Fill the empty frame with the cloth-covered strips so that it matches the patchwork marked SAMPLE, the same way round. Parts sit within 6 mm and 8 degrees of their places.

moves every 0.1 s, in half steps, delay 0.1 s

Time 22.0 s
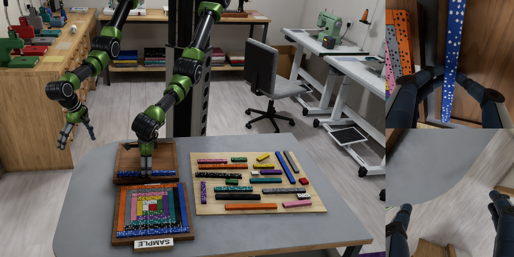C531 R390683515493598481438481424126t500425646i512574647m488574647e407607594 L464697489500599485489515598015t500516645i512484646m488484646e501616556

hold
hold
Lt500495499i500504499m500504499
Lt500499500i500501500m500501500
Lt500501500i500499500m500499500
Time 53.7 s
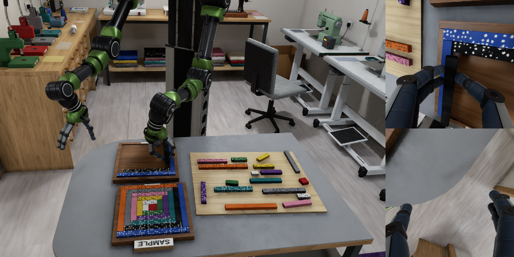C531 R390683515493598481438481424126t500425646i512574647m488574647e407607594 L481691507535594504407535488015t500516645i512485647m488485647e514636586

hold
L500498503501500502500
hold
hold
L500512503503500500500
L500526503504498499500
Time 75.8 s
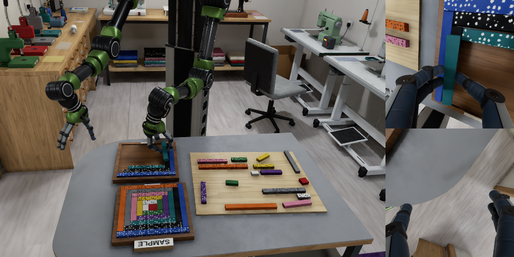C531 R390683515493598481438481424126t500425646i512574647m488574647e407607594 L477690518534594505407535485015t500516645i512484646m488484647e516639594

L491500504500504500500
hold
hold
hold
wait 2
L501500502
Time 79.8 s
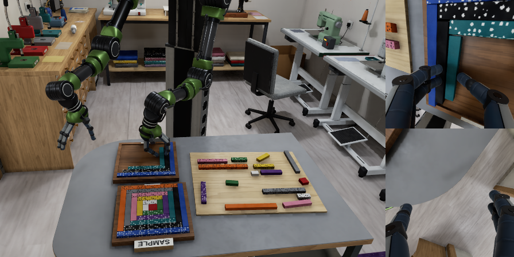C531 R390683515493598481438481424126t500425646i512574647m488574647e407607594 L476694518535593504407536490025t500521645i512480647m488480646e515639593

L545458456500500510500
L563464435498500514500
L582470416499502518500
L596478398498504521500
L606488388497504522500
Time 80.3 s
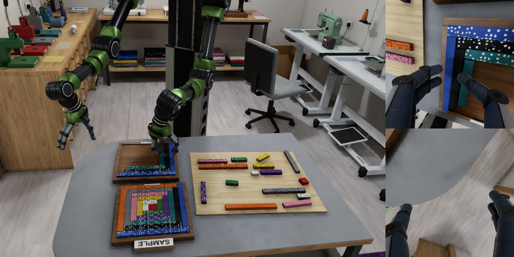C531 R390683515493598481438481424126t500425646i512574647m488574647e407607594 L486687506527596504404527490025t500521645i512479647m488480646e517638588

L610500384497506522500
L612510383497508525500
L609516385497510525500
L606520388497510525500
L594520402497510520500
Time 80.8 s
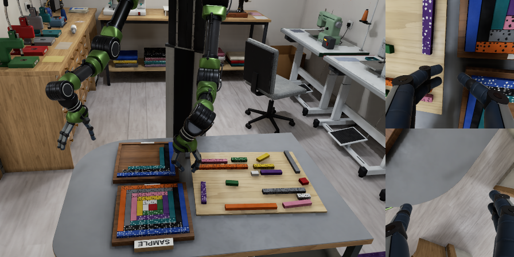C531 R390683515493598481438481424126t500425646i512574647m488574647e407607594 L507689483511599502401511495025t500521645i512479647m488480646e524631572

L580520417498508517500
L558516441497508512500
L538510461
L521504482498504504500
L510500493
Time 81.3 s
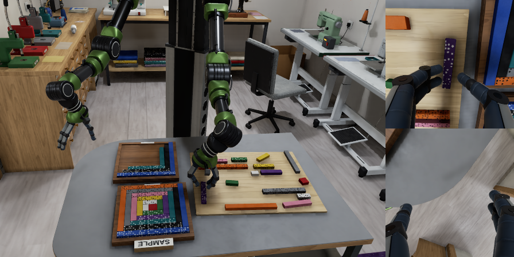C531 R390683515493598481438481424126t500425646i512574647m488574647e407607594 L520693468501600501400501500025t500521645i512479647m488480646e532619554

hold
hold
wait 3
L498496504
L496496505
hold
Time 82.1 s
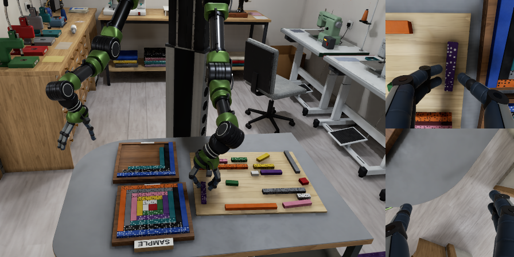C531 R390683515493598481438481424126t500425646i512574647m488574647e407607594 L521693468500600500400500500025t500521645i512479647m488480646e532617552

hold
hold
L498508504500498500500
L498518504498496501500
L500528503
L500532503
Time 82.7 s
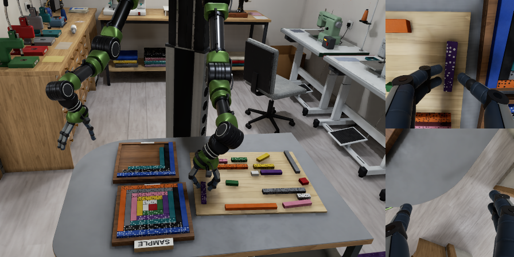C531 R390683515493598481438481424126t500425646i512574647m488574647e407607594 L520694468500600500400500500025t500521645i512479647m488480646e532617552

L500528503
L500520503
L499512506
hold
hold
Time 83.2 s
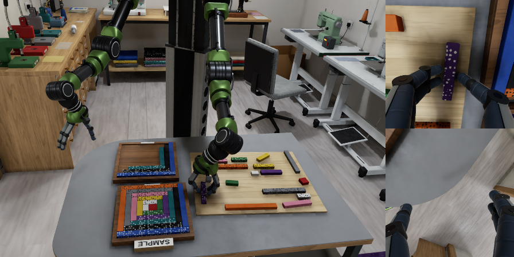C531 R390683515493598481438481424126t500425646i512574647m488574647e407607594 L520700468500600500400500499025t500521645i512479647m488480646e533615550

hold
hold
L500496503t500496500i500505500m500505500
hold
hold
Lt500496500i500505500m500505500
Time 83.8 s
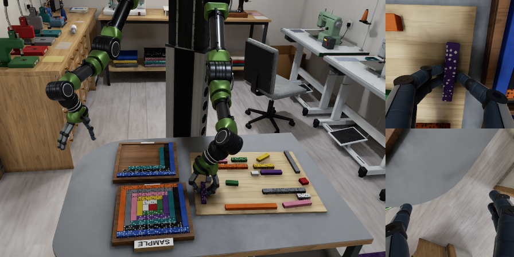C531 R390683515493598481438481424126t500425646i512574647m488574647e407607594 L520700468500600500400500499020t500519645i512482647m488482646e533615550

Lt500501500i500505500m500501500
Lt500499499i500501499m500501499
Lt500495498i500503498m500503498
Lt500491497i500504498m500505498
Lt500491497i500505498m500506498
L498492504i500506498
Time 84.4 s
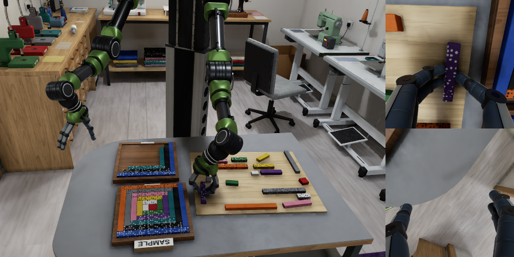C531 R390683515493598481438481424126t500425646i512574647m488574647e407607594 L520700468500600500400500499016t500518645i512485646m488484646e533615550

L498488504t500493498
L498484504
L495474506500502500500
L488460511500508497500
L471450522501520494500
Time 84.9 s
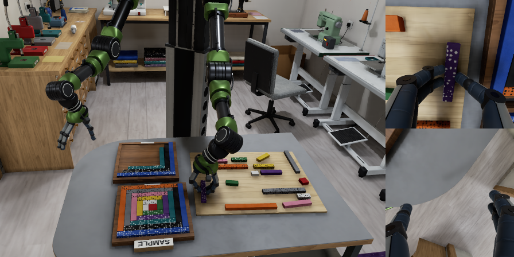C531 R390683515493598481438481424126t500425646i512574647m488574647e407607594 L520698468500600500400500499015t500517645i512485646m488484646e532616551

L450448533500532493500
L425452550499550488500
L403460564498566484500
L382470576494580479500
L370480583492588479500
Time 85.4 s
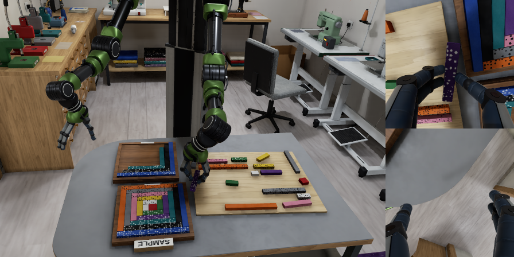C531 R390683515493598481438481424126t500425646i512574647m488574647e407607594 L510689474505600498403506523015t500517645i512485646m488484646e526622557

L365490590487594480500
L362500592487598482500
L363506594485600484500
L366510591482598486500
L377512583482590489500
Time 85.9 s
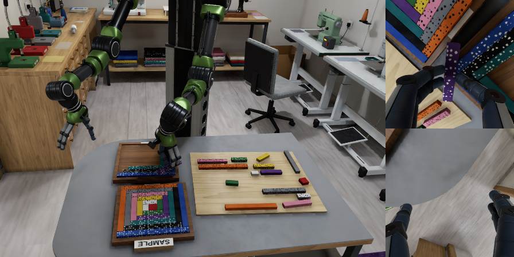C531 R390683515493598481438481424126t500425646i512574647m488574647e407607594 L484688490514598483437522575015t500517645i512485646m488484646e513629570

L394512572482578493500
L418510557486562495500
L441508542492544499500
L465504527496528498500
hold
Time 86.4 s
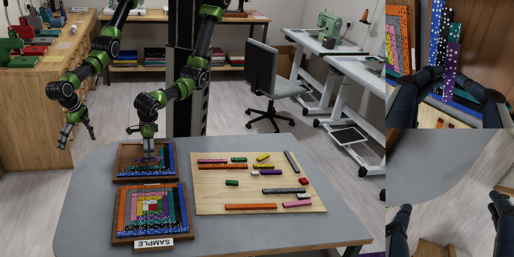C531 R390683515493598481438481424126t500425646i512574647m488574647e407607594 L464690503506594467483534593015t500517645i512485646m488484646e507633581

L493500508500506500500
hold
hold
L501498502
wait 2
L503498500
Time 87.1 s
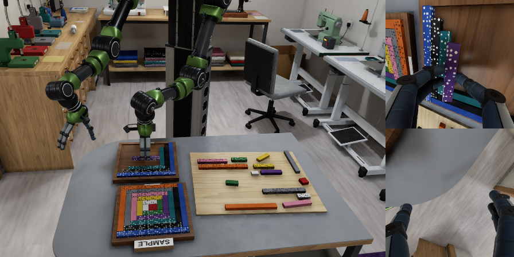C531 R390683515493598481438481424126t500425646i512574647m488574647e407607594 L461690505504594466489534593015t500517645i512485646m488484646e507633581

hold
L503500500
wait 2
L501498502
hold
L500500500
L497514502497500500500
L494530502
L492536503497498500500
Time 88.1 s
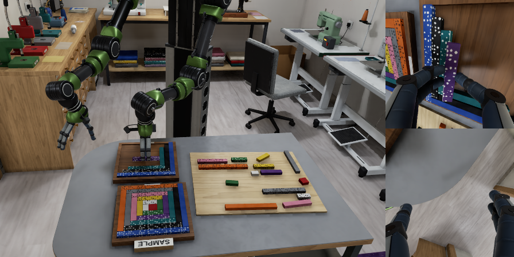C531 R390683515493598481438481424126t500425646i512574647m488574647e407607594 L462691504504594466489534593015t500517645i512485646m488484646e507633581

L497532502
L506520498
L516510495
L516504495
hold
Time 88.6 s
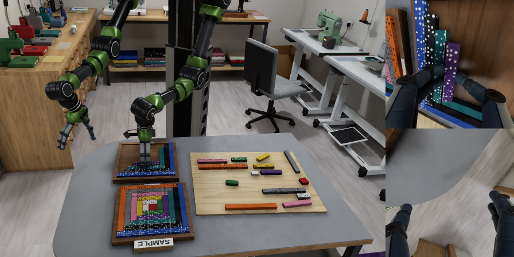C531 R390683515493598481438481424126t500425646i512574647m488574647e407607594 L461697504504593465488535593015t500517645i512485646m488484646e507633581

L502498503
L499498506
hold
hold
hold
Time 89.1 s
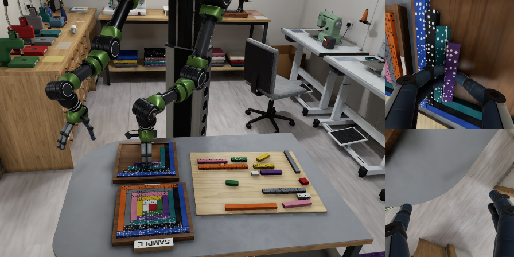C531 R390683515493598481438481424126t500425646i512574647m488574647e407607594 L462697504504593465488536593015t500517645i512485646m488484646e507633582

L500498503
hold
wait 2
Lt500495498i500505498m500504499
Lt500498500i500502500m500501500
Lt500501500i500499500m500499500
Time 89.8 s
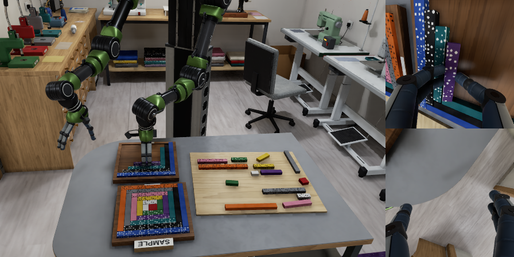C531 R390683515493598481438481424126t500425646i512574647m488574647e407607594 L462697504504593465488536593016t500517645i512485646m488484646e507633582

Lt500502500i500498500m500498500
Lt500503500i500497500m500497500
hold
Lt500501500i500498500
Lt500501500i500498500m500499500
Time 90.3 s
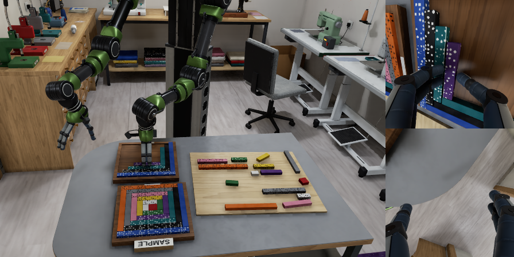C531 R390683515493598481438481424126t500425646i512574647m488574647e407607594 L462697504504593465488536593022t500520645i512482647m488481646e507633582

Lm500499500
L501492502m500499500
L501482502
L511468502500494500500
L524458499501484502500
L548456497502466503500
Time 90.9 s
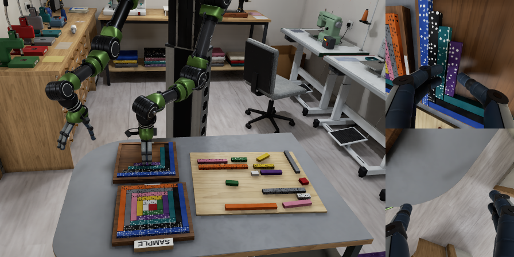C531 R390683515493598481438481424126t500425646i512574647m488574647e407607594 L463694504505593465487535593024t500521645i512480647m488480647e507633582

L574458492504446505500
L610466492506424505500
L636472495509406506500
L658480496510392507500
L668486501512386509500
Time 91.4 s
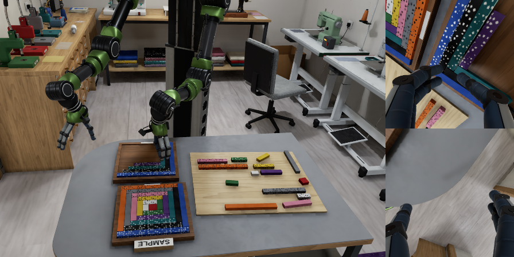C531 R390683515493598481438481424126t500425646i512574647m488574647e407607594 L481687502516595473447531579024t500521645i512480647m488480647e514635583

L671492501511382512500
L672496502510382513500
L671496501507382512500
L671498501504380512500
L670498499501380512500
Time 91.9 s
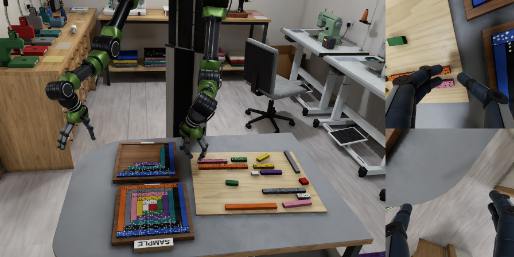C531 R390683515493598481438481424126t500425646i512574647m488574647e407607594 L516686502520598496404521517024t500521645i512480647m488480647e525638587

L669498498497380512500
L670502499496380511500
L670504499493380510500
L673510500492380509500
L673514500489382508500
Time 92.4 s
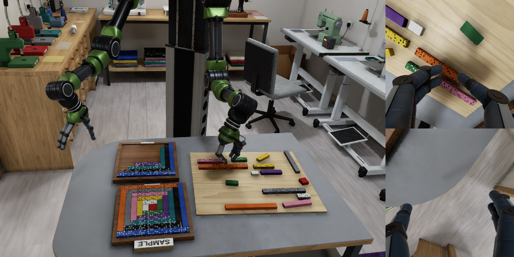C531 R390683515493598481438481424126t500425646i512574647m488574647e407607594 L549686502509599508421512440024t500521645i512480647m488480647e534639591

L671520501488384507500
L667522499487388502500
L648522501487400500500
L626520500489416498500
L593516500490438497500
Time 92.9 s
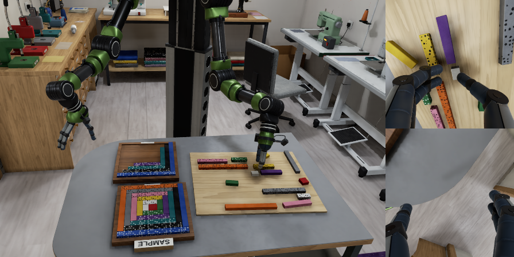C531 R390683515493598481438481424126t500425646i512574647m488574647e407607594 L581691501499600503485503401024t500521645i512480647m488480647e541638592

L563512500493458498500
L536506501498476497500
hold
hold
hold
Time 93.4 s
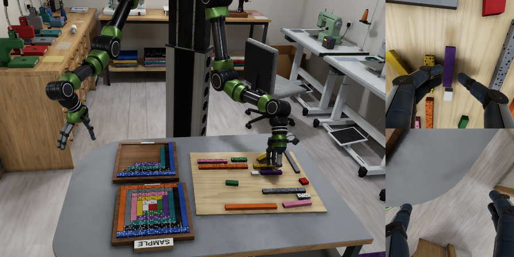C531 R390683515493598481438481424126t500425646i512574647m488574647e407607594 L592693501499600500510500400024t500521645i512480647m488480647e544638591

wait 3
L498498504
L496498505
hold
L497496502
hold
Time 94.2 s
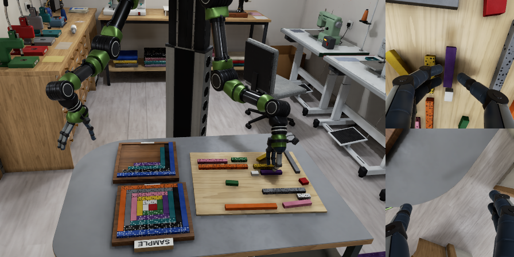C531 R390683515493598481438481424126t500425646i512574647m488574647e407607594 L592693501500600500510500400024t500521645i512480647m488480647e543638592

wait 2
L501510504
L500520507497502500500
L500530507
L501532504
L500530503
